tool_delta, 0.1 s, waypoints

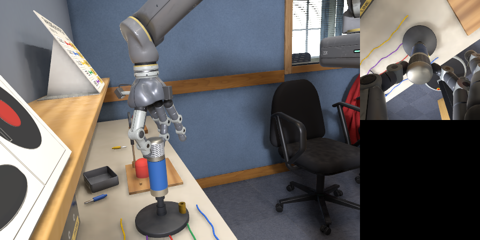R -84 209 626, 0 100 0, 49 0 87, 40, tips 0 -33 175, 30 94 176, 0 30 177, -30 97 176. Base. Camera 430, -2 23 97, 100 8 0

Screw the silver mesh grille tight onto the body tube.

R499501500500500552486t500535485i500500500m500449473r500501500 B500500500
